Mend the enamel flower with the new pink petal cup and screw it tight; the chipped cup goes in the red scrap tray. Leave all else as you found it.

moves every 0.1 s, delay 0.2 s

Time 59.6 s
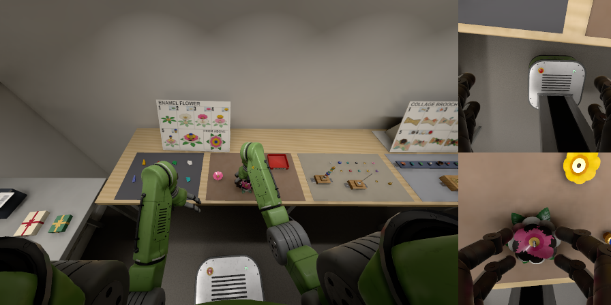C550 R522673346500600500599500488046t518469647i518531647m482531647r482469646e539622271 L448655311500600500600500504126t518574647i518426647m482426647r482574647e446616237

R500500499
Rt500503500i500497500m500497500r500503500
Rt500509500i500492500m500491500r500508500
Rt500512500i500488500m500487500r500512500
Rt500512500i500488500m500487500r500512500
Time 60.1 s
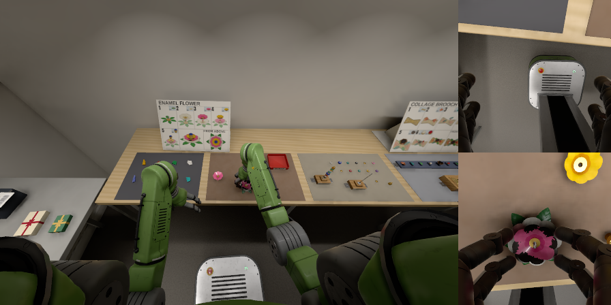C550 R521673346500600500599500488040t518473647i518528647m482528647r482472646e539622271 L448655311500600500600500504126t518574647i518426647m482426647r482574647e446616238

Rt500501499i500499499m500498499r500501499
Rt500505498i500493498m500492497r500507498
R500501499t500506498i500490497m500490497r500510497
R500497499m500490497
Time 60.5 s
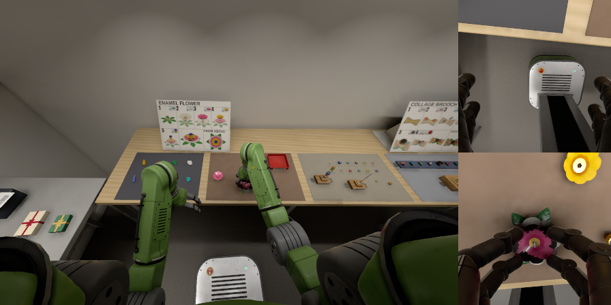C550 R521673346500600500599500488026t518480646i518522646m482522647r482477646e539622272 L448655311500600500600500504126t518574647i518426647m482426647r482574647e446616238

R500494499
R500491499t500506498i500491497
R500489499
R501489499
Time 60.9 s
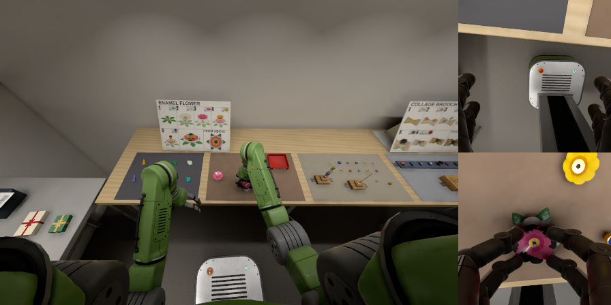C550 R521671346500600500599500488025t519481647i518521647m482521647r482477647e539621271 L448655311500600500600500504126t518574647i518426647m482426647r482574647e446616237

R501489499
R500491499
R500492499
R500495499
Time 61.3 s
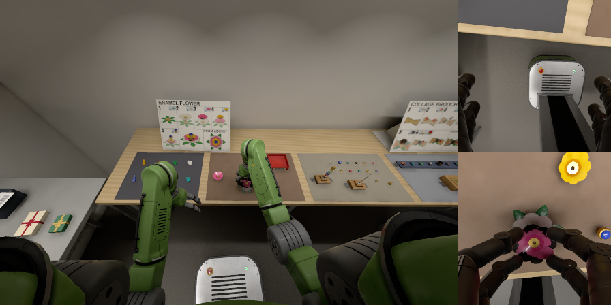C550 R522667346500600500599500488025t519481647i518521647m482521647r482477647e539620272 L448655311500600500600500504126t518574647i518426647m482426647r482574647e446616238

hold
hold
hold
R506499504500504500500
R513499509500510500500
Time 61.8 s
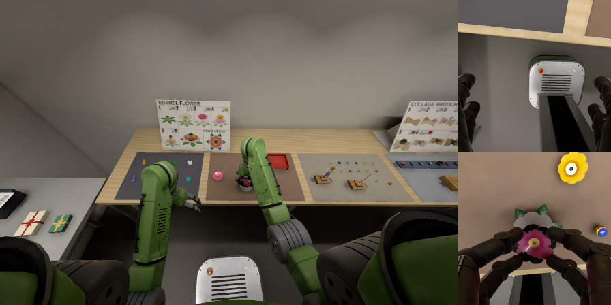C550 R521665346500600500599500488025t519481647i518521647m482521647r482477647e539619272 L448655311500600500600500504126t518574647i518426647m482426647r482574647e446616238

R522499517500519500500
R530499524500526500500
R537499530500533500500
R542499532500538500500
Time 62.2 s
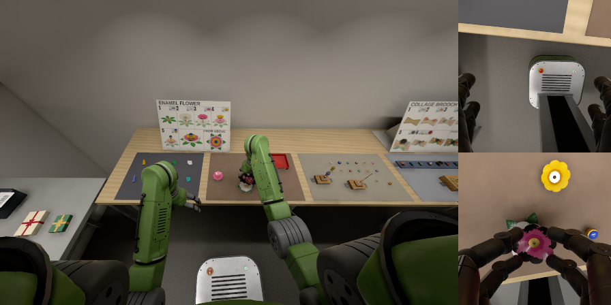C550 R529665351500600500595500468025t519481647i518521647m482521647r482477647e541618278 L448655311500600500600500504126t518574647i518426647m482426647r482574647e446616238

R543499533501541500500
R544499534501542499500
R544498534501542499500
R542498533501540499500
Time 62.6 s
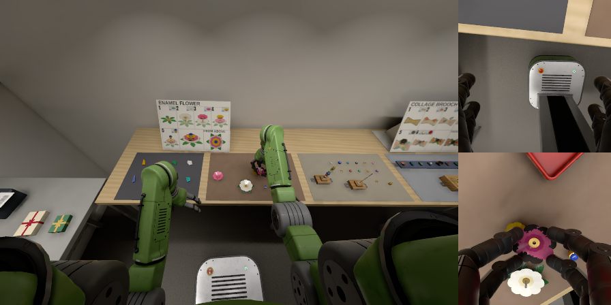C550 R544665363499600499568500427025t519481647i518521647m482521647r482477647e545617288 L448655311500600500600500504126t518574647i518426647m482426647r482574647e446616237

R539498531501535499500
R535498527501530499500
R526498520501522499500
R515499512501514499500
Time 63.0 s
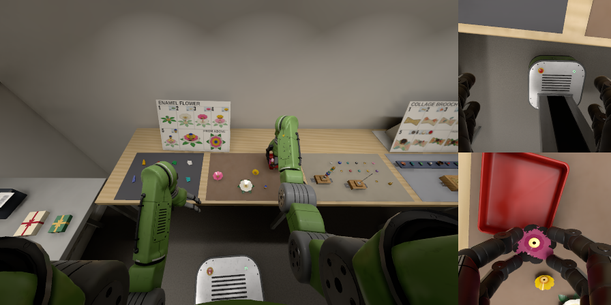C550 R562665377499600499517499401025t519481647i518521647m482521647r482477647e552613302 L448655311500600500600500504126t518574647i518426647m482426647r482574647e446616237

R507499505501507499500
hold
R499499499501500500500
hold
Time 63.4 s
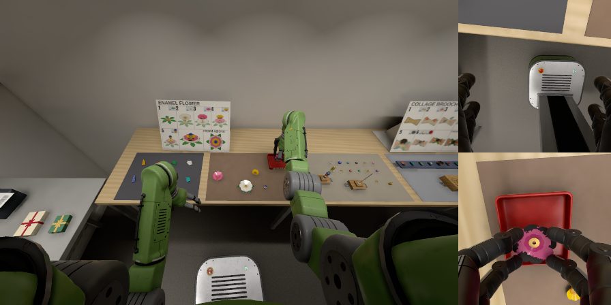C550 R571665383500600499493499400025t519481647i518521647m482521647r482477647e556609308 L448655311500600500600500504126t518574647i518426647m482426647r482574647e446616237

hold
R504499499
R509499498
R516499497
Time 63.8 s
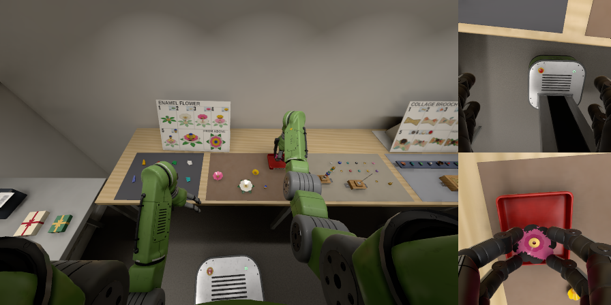C550 R571665383500600500493500400025t519481647i518521647m482521647r482477647e556610308 L448655311500600500600500504126t518574647i518426647m482426647r482574647e446616237

R522499497
R525499497
R524499497
R518499498
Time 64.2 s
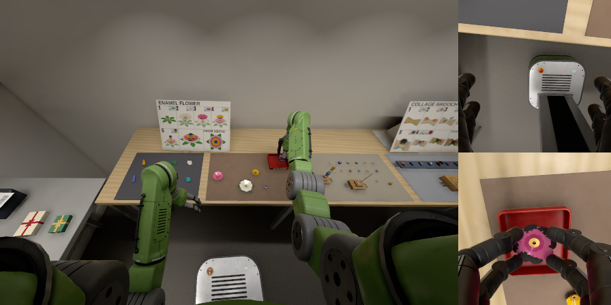C550 R578665382500600500493500400025t519481647i518521647m482521647r482477647e560609308 L448655311500600500600500504126t518574647i518426647m482426647r482574647e446616237

R512499498
hold
R501498499
hold
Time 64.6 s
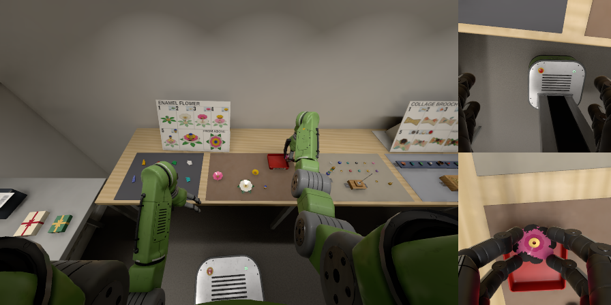C550 R585665381500600499493499400025t519481647i518521647m482521647r482477647e563608308 L448655311500600500600500504126t518574647i518426647m482426647r482574647e446616237

hold
R493499499
R486499499501499500500
R476499499501498500500
